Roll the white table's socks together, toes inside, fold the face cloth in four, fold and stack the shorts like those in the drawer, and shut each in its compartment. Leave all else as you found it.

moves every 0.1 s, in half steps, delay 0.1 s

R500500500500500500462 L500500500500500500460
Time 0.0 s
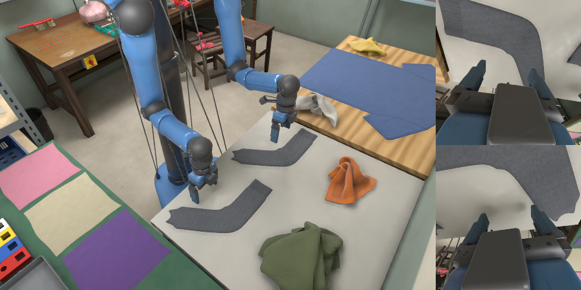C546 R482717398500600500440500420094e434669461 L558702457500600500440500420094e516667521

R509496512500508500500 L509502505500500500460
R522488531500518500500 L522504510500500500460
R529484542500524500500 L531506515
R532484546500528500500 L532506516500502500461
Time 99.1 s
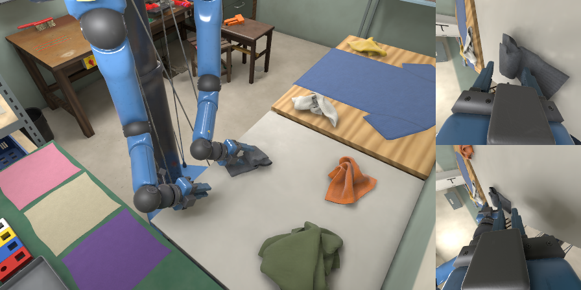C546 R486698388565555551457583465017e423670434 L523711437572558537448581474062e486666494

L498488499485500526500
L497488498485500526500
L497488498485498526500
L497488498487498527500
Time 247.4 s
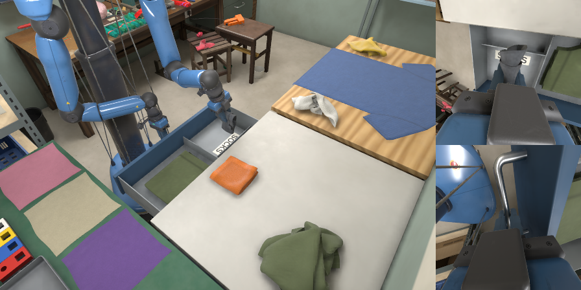C546 R426751499518597485576477439012e343683476 L503709491529595513436529429021e442679544

L473540523510494497500
L471540525510496497500
L474540525510496497500
L474538525510494497500
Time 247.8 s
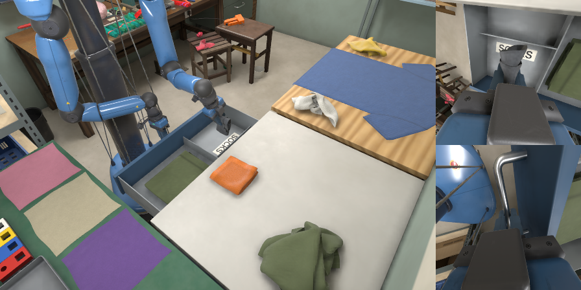C546 R426751499518597485576477439012e343683476 L497719497530593522439536430021e437681549

L472538526508494497500
L475540524508494497500
L482546516510496497500
L492550509510498497500
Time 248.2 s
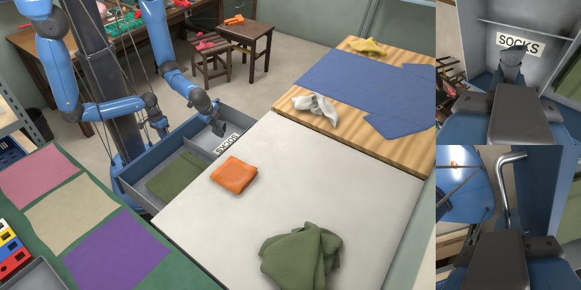C546 R426751499518597485576477439012e343683476 L492728502531590530443543430021e433683553

L495554506510498497500
L495554506512498496500
L495554506511498494500
L496552508509498496500
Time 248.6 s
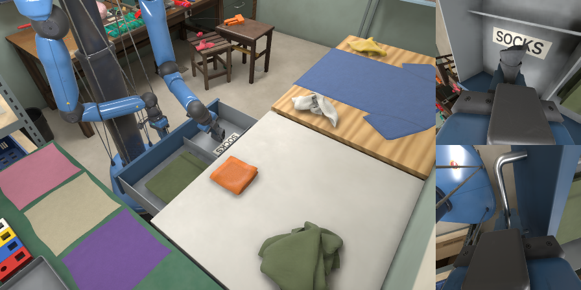C546 R426751499518597485576477439012e343683476 L491740503533586538445550433021e433683551

L505546516512498493500
L515540524516500488500
L519538526516500485500
L518536527516500485500
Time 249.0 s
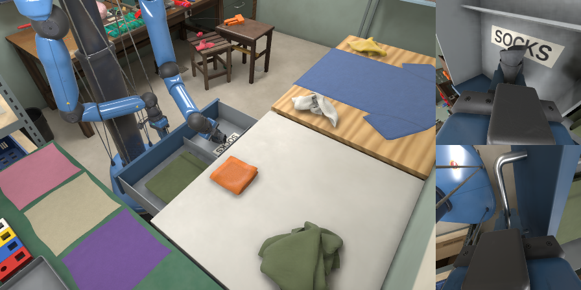C546 R426751499518597485576476439012e343683476 L493751507538579547450561439021e435682548

L518528527515500486500
L521520527514500489500
L521516527514500489500
L517514525513500488500
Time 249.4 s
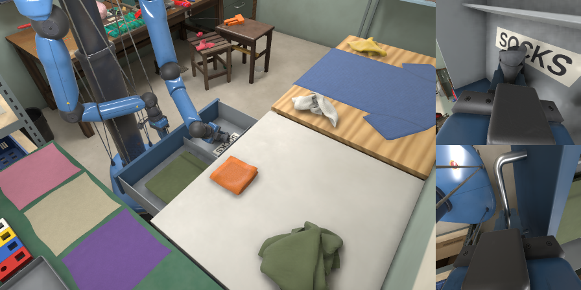C546 R426751499518597485576476439012e343683476 L497757513545569556456572446021e437680544

L509512518
hold
hold
hold
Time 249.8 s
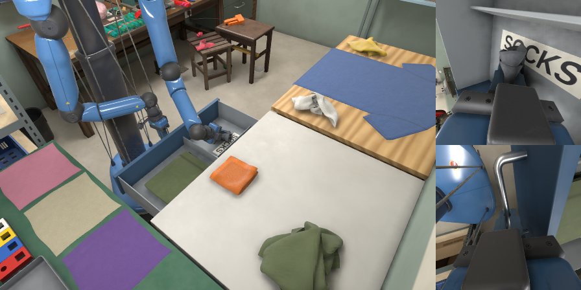C546 R426751499518597485576476439012e343683477 L499757515549564559460577449020e438679541

hold
L499512508502500503500
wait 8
L499510508
L499506508
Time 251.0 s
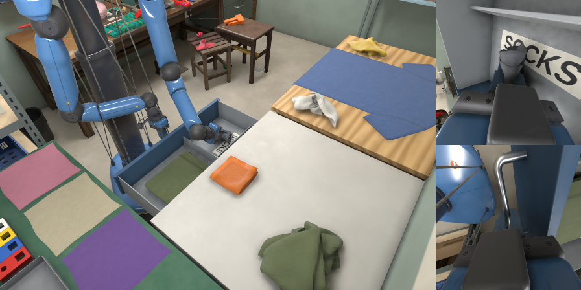C546 R426751499518597485576476439012e343683477 L499757515549564559460577450020e438679541

L499502508
L500500507
L499500506
hold
